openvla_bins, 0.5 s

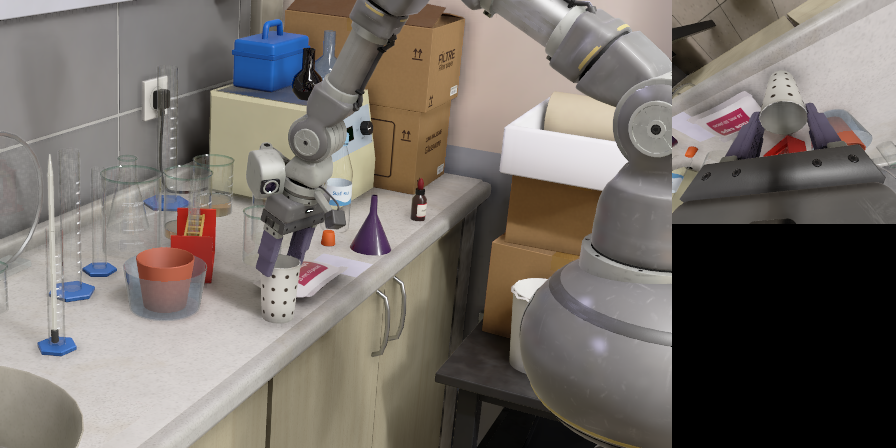R -87 57 1648, -27 84 47, -65 21 -73, 59. Camera 695, 6 -94 -33

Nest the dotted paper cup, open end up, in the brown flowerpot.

124 83 113 128 128 128 147
